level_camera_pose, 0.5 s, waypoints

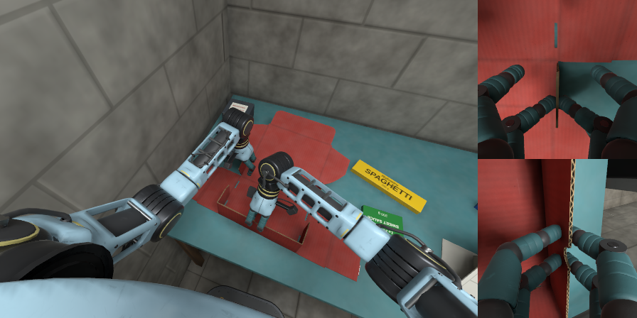R 56 642 228, -17 94 -30, -44 -35 -83, 0, tips 19 -2 129, 19 10 131, -19 11 131, -19 -2 129. L 7 627 436, 4 100 6, -89 1 46, 69, tips 19 42 131, 19 -42 131, -19 -7 127, -19 7 127. Base. Head 17 54. Camera 1513, 0 81 59, 100 0 0
R514661307483594470456465417000t500500500i500500500m500500500r500500500 L502657359504600506411501546069t500500500i500500500m500500500r500500500 B500500500 E500500

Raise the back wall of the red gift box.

R514662307484594470455466417000t500519488i500465476m500465477r500528479 L500657356505600506411502546069m500510495r500490495
